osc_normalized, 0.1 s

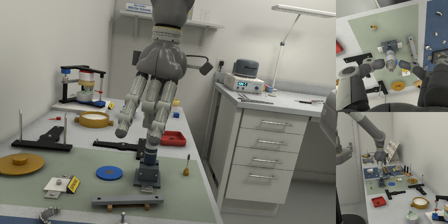R 479 -31 995, -1 5 -100, -12 99 5, 33, tips 0 -29 157, 30 123 159, 0 27 160, -30 125 157. Camera 293 502 1181, 28 -92 -26, -94 -32 13

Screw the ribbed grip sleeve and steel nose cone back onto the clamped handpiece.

[-0.005, -0.001, -0.002, 0.000, 0.000, 0.312, 0.57, 0.000, 0.000, 0.000, 0.000, 0.000, 0.000, 0.000, 0.000, 0.000, 0.000, 0.000, 0.000]
